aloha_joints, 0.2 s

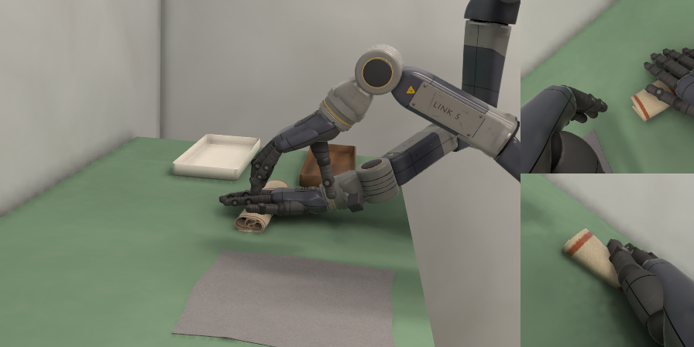R joints -25 5 -23 67 -73 -40 96, 486 32 738, 49 8 -87, 87 1 49, 30, tips 55 104 73, 27 145 95, 4 153 101, -18 145 97, -40 122 86. L joints -52 -3 47 117 7 -76 2, 428 154 882, 1 -9 -100, -99 10 -2, 96, tips 15 12 123, 21 -104 125, 4 -106 126, -13 -106 121, -28 -104 102. Torso joints 621. Base. Camera 362 1134 1176, 12 -96 -27, -99 -14 5
[-0.905, -0.059, 0.823, 2.037, 0.116, -1.327, 0.033, 1.00, 0.015, 0.012, 0.123, 0.021, -0.104, 0.125, 0.004, -0.106, 0.126, -0.013, -0.106, 0.121, -0.028, -0.104, 0.102, -0.431, 0.086, -0.406, 1.161, -1.283, -0.702, 1.676, 0.31, 0.055, 0.104, 0.073, 0.027, 0.145, 0.095, 0.004, 0.153, 0.101, -0.018, 0.145, 0.097, -0.040, 0.122, 0.086, 0.621, 0.000, 0.000, 0.000]

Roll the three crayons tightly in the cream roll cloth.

[-0.905, -0.059, 0.823, 2.038, 0.116, -1.327, 0.034, 1.00, 0.015, 0.012, 0.123, 0.021, -0.106, 0.124, 0.004, -0.106, 0.126, -0.012, -0.107, 0.121, -0.028, -0.105, 0.102, -0.416, 0.121, -0.391, 1.155, -1.233, -0.679, 1.617, 0.32, 0.055, 0.104, 0.074, 0.027, 0.145, 0.096, 0.004, 0.154, 0.102, -0.018, 0.145, 0.097, -0.041, 0.121, 0.086, 0.621, 0.000, 0.000, 0.000]
